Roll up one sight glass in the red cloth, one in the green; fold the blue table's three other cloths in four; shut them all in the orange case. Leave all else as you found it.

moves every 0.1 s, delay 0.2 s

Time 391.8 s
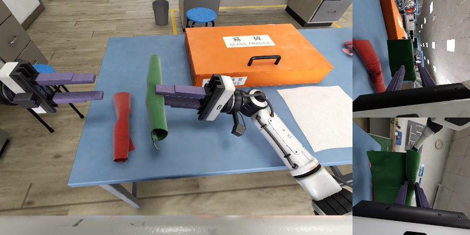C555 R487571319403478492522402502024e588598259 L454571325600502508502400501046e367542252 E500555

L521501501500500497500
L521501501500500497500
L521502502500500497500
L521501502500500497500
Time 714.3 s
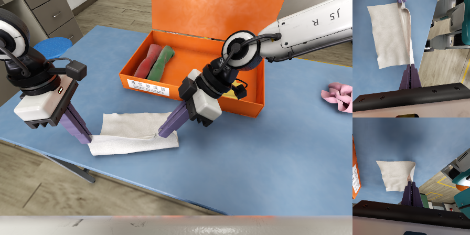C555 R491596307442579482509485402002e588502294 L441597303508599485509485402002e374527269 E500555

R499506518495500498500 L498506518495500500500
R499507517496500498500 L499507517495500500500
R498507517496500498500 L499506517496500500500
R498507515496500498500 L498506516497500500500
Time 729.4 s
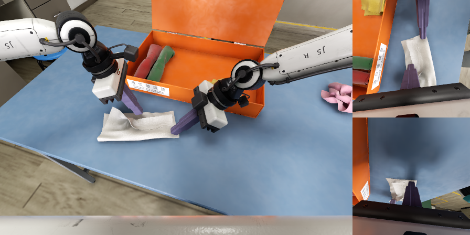C555 R498611316439579494509499400000e593512295 L469603329522597501500501400000e391529289 E500555

L475499487501512511500
L475502487501512510500e495491495
L477504488501511509500
L482507492500508506500
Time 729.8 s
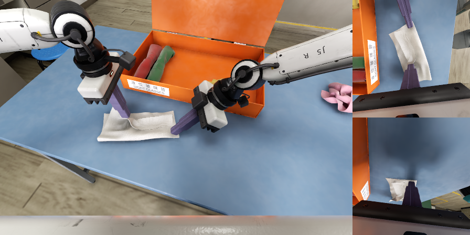C555 R498611316439579494509499400000e593512295 L460601324508600500484501401000e391526288 E500555

L488511496500504503500
L492513498
L495513499500500501500
L498513500
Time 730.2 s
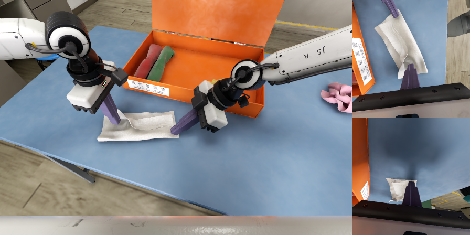C555 R498611316439579494509499400000e593512295 L453605321500600500474500403000e388525286 E500555

L500511501
L502509502
L503507502
L506504502
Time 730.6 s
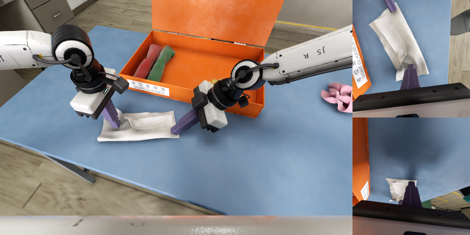C555 R498611316439579494509499400000e593512295 L453610321500600500475500403000e388527286 E500555

L508502503
L510501503
L510500503
L510500503
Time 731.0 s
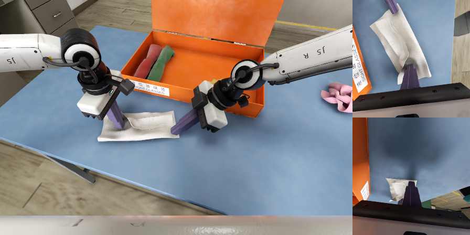C555 R498611316439579494509499400000e593512296 L455612322500600500475500403000e390528288 E500555

L510500502
L511500502
L511500502
L511501502
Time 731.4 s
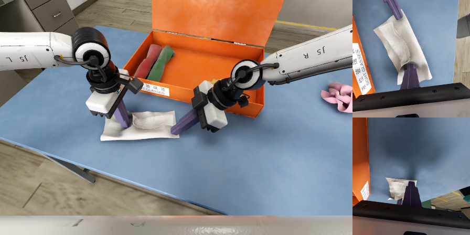C555 R498611316439579494509499400000e593512296 L460612324500600500475500403000e395529291 E500555

L511500502
L512500502
L512500502
L511500502
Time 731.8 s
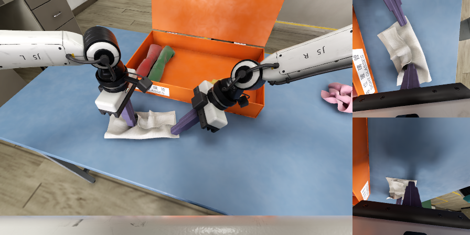C555 R498611316439579494509499400000e593512296 L465612324500600500475500403000e398529293 E500555

L511500502
L511500502
L511500502
L511500502
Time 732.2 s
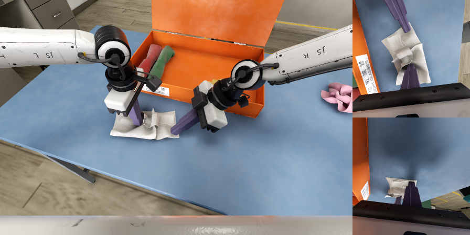C555 R498611316439579494509499400000e593512296 L470612325500600500475500403000e403529296 E500555

L511500502
L511500502e511496505
L510500502e509496504
L508500502
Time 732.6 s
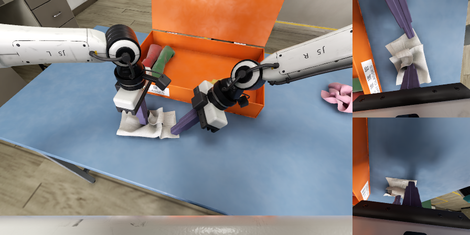C555 R498611316439579494509499400000e593512296 L475612326500600500475500403000e406530298 E500555

L506500501
hold
hold
hold
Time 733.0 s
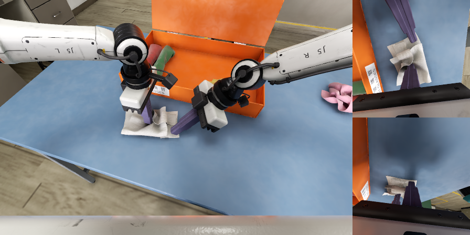C555 R498611316439579494509499400000e593512295 L478612327500600500475500403000e409528300 E500555

hold
L500501500
L500502500
L500502500
L500502500
L499503500
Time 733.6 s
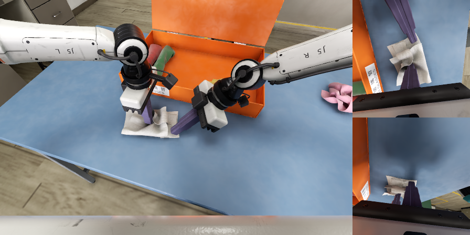C555 R498611316439579494509499400000e593512295 L478612326500600500475500403000e410529300 E500555

L497503500
L495502500
L494502500
L493503499
